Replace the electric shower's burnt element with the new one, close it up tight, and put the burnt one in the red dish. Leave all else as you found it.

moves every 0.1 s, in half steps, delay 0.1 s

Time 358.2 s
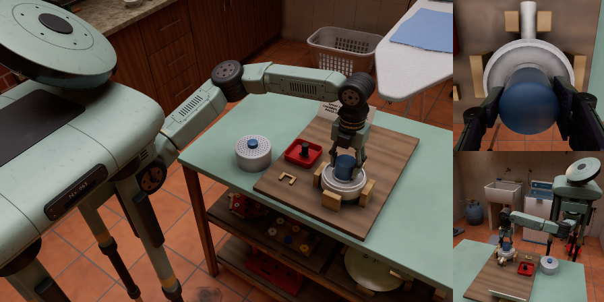C541 R563683439500600500580500439062e488636486

hold
hold
R500490500
R500472500
R497448501500498500486
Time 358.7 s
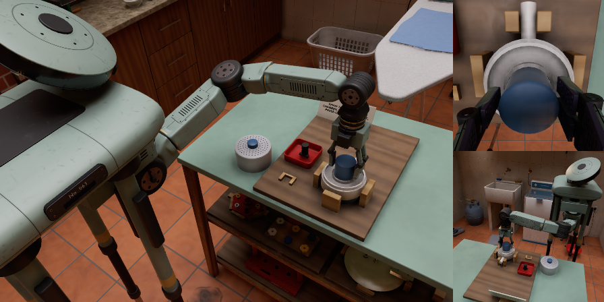C541 R563682439500600500580500439064e487635485

R494424504500492500500
R486408511500488500500
R472406520500488500500
R454418533500488500500
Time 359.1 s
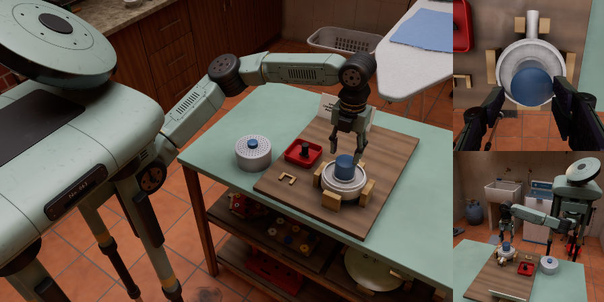C541 R561666440500600500583500444050e484626484

R437444547500488500500
R422468557502488501500e428486554
R415492563500486500500
R416512561499486502500
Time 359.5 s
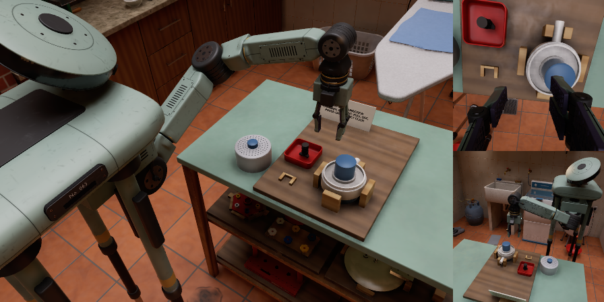C541 R550655449501600500587499451050e474622491

R415526563499488502500
R417534559499488502500
R417540559499488502500
R420546558501488503500e415530545
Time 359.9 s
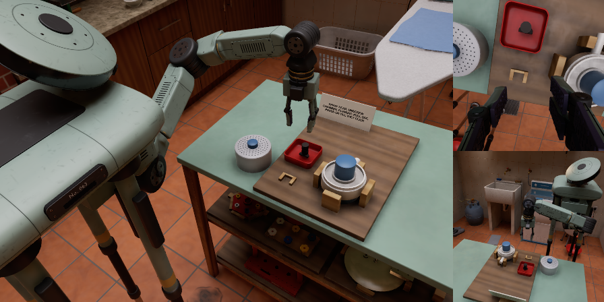C541 R532659462501600500591499459050e456624503

R423548555499488502500
R423554555499486502500
R423554555499486502500
R428554551501486503500
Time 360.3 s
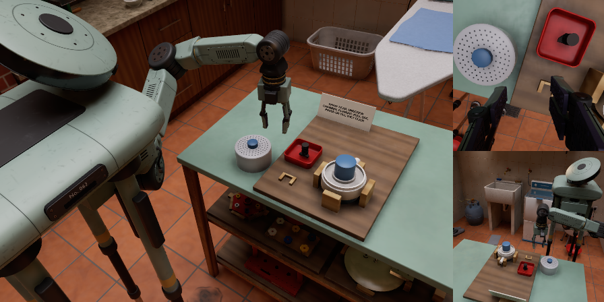C541 R516669474501600500595499468050e437631512

R435550546499488502500
R448542537499488502500e439532510
R464530527500488500500e457524505
R479518516502490501500
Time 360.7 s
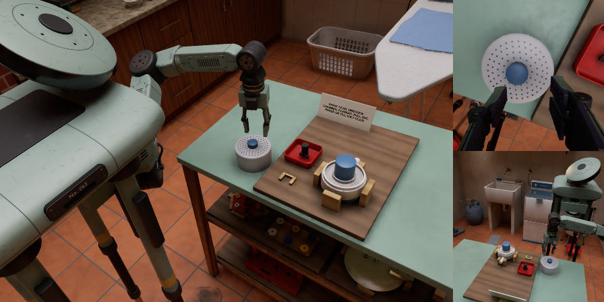C541 R502680485500600500598500478050e418639517

R490508506
hold
hold
hold
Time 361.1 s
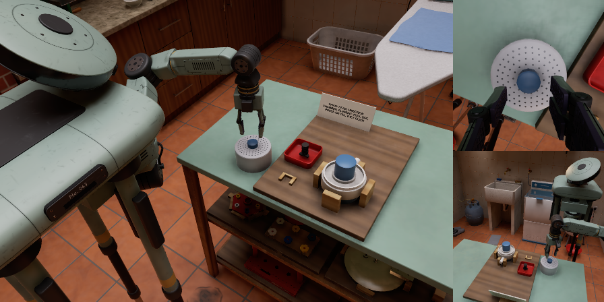C541 R500682486500600500598500481050e417639517

R500514500
R500532500
R500546500
R500546500
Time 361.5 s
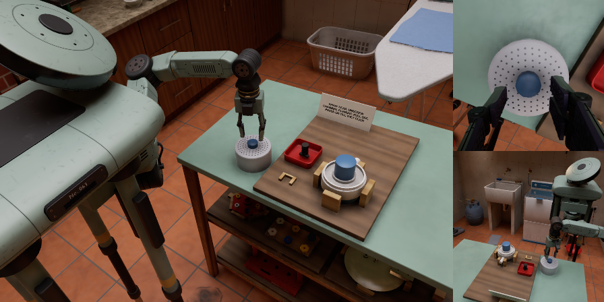C541 R500688486500600500598500481050e417641517

R500540500
R500530500
R500516500
hold
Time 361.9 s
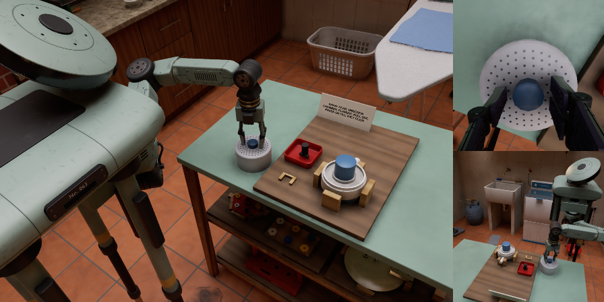C541 R500694486500600500598500481050e416644518

hold
R500500500500500500470
hold
hold
hold
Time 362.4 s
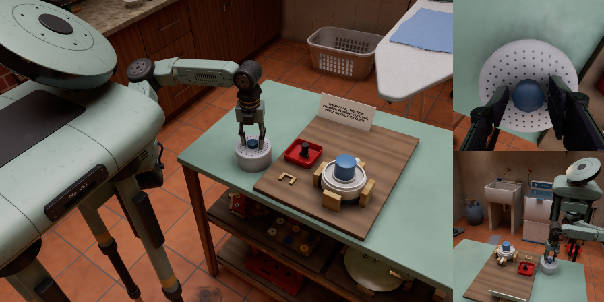C541 R500694486500600500598500481039e416644518

hold
hold
hold
hold
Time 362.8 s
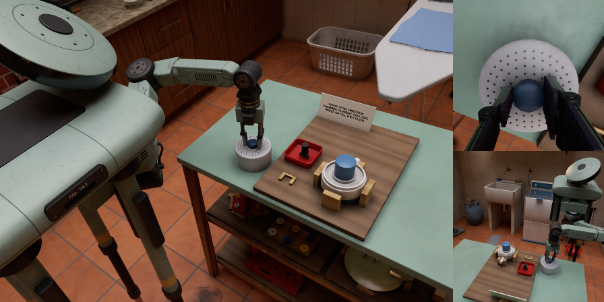C541 R500694486500600500598500481034e416644518

hold
hold
R500478500
R504454497500498500500
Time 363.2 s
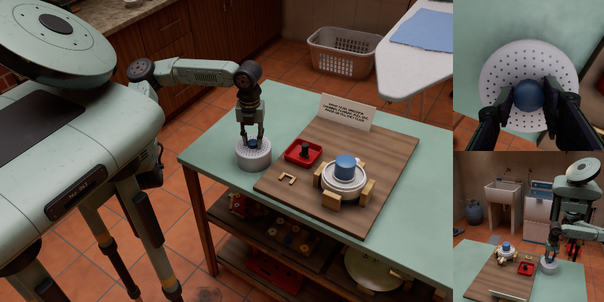C541 R500694486500600500598500481034e416644518

R515428487500492500500e521466493
R531414478500486500500
R551412465500482500500
R563416455500482500500
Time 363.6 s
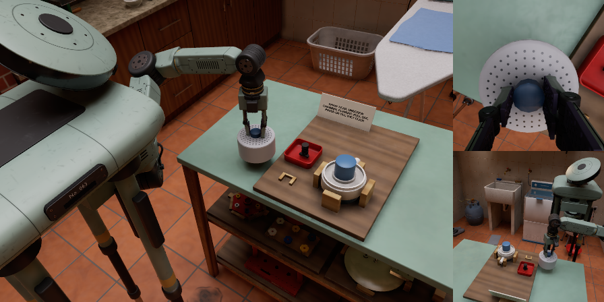C541 R504679483500600500599500488034e421637516

R570424450500484500500
R573430447500484500500
R578436443500482500500e590458462
R580442442501482498500e599484467
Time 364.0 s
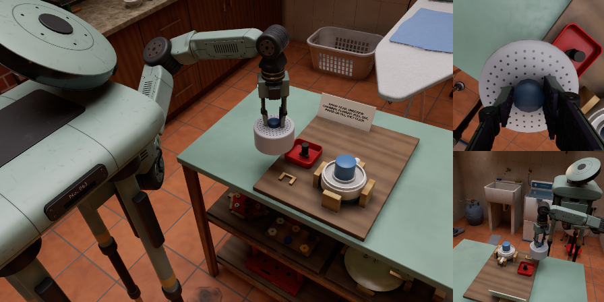C541 R519663472499600500600501500034e437624509

R583446441499482497500e600488461
R586452440499484497500e593478448
R586460440501484498500e587474438
R588468436501484498500
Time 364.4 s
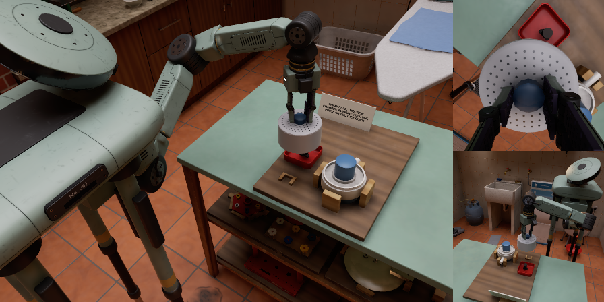C541 R536652459499600500599501513034e458620500

R590480436501482498500
R590496436501482498500
R583522441501482498500
R569548452501484498500
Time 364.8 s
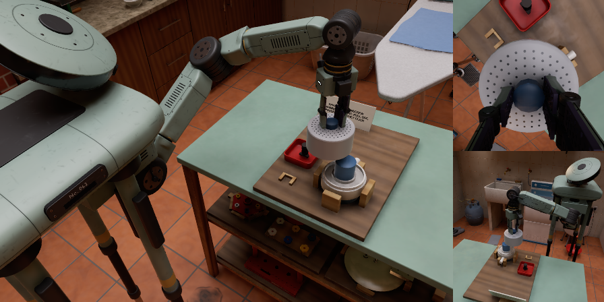C541 R557650443499600500596501527034e480617480

R546568470501484498500
R528576485501484498500
R508572497498490499500
R502558501498496499500
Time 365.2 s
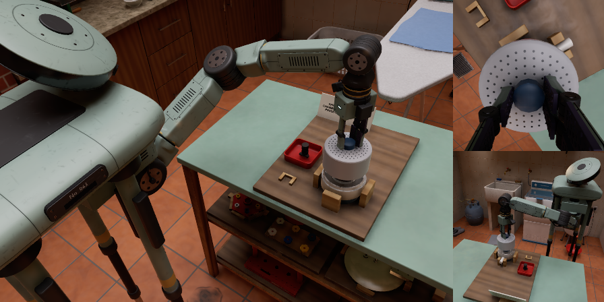C541 R563664438500600500593500537034e485622479

R499540502
R500524500
R500512500
hold
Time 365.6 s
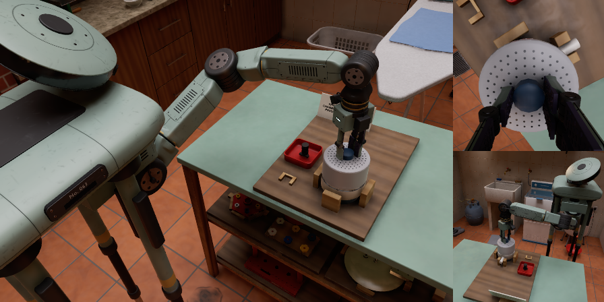C541 R563670439500600500593500537034e485624481

R500504500
hold
R500504500500506500500
R500504500500542500500
R500504500500582500500
R500504500500604500500
